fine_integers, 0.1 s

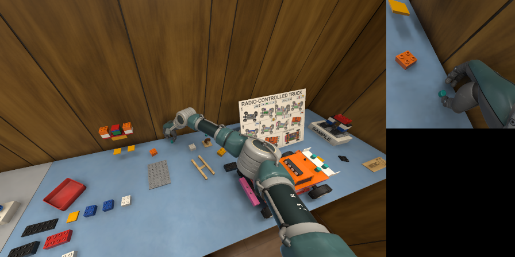R 606 246 860, 1 3 -100, 42 91 3, 27, tips 15 26 124, 24 67 125, 7 68 125, -10 40 66, -22 39 60. Base. Camera 136 17 1397, 72 15 -68, 21 -98 0
60619,24640,86030,6776,30657,502,2695,1515,2559,12447,2422,6716,12524,652,6791,12531,-975,4002,6574,-2158,3933,5986,0,0,0

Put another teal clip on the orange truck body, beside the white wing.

60522,24598,85759,6793,30657,506,2725,1530,2522,12419,2424,6750,12495,649,6837,12528,-978,3993,6572,-2142,3935,5995,-9,-15,1
